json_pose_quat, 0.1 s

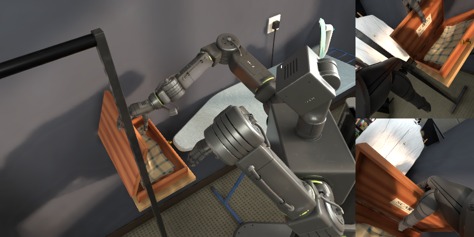R 602 -129 230, 46 22 -86, 77 39 51, 81, tips 13 -11 103, 18 87 105, 3 90 105, -10 90 102, -23 86 87. L 347 -51 152, 16 5 -99, -95 -27 -16, 81, tips 13 11 103, 18 -89 104, 4 -89 106, -10 -90 102, -23 -85 87. Base. Camera 303 539 880, 14 -73 -67, -99 -9 -11
{"right": {"position": [0.602, -0.129, 0.230], "rotation": [0.144, 0.507, 0.820, 0.223], "gripper": 0.081, "thumb": [0.013, -0.011, 0.103], "index": [0.018, 0.087, 0.105], "middle": [0.003, 0.090, 0.105], "ring": [-0.010, 0.090, 0.102], "little": [-0.023, 0.086, 0.087]}, "left": {"position": [0.347, -0.051, 0.152], "rotation": [0.065, -0.794, 0.602, -0.048], "gripper": 0.081, "thumb": [0.013, 0.011, 0.103], "index": [0.018, -0.089, 0.104], "middle": [0.004, -0.089, 0.106], "ring": [-0.010, -0.090, 0.102], "little": [-0.023, -0.085, 0.087]}, "base": [0.000, 0.000, 0.000]}

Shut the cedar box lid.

{"right": {"position": [0.567, -0.153, 0.197], "rotation": [0.178, 0.492, 0.803, 0.285], "thumb": [0.012, -0.011, 0.103], "index": [0.018, 0.090, 0.104], "middle": [0.003, 0.089, 0.105], "little": [-0.023, 0.088, 0.085]}, "left": {"rotation": [0.066, -0.794, 0.602, -0.048], "thumb": [0.013, 0.011, 0.104], "index": [0.018, -0.089, 0.105], "little": [-0.024, -0.087, 0.086]}}
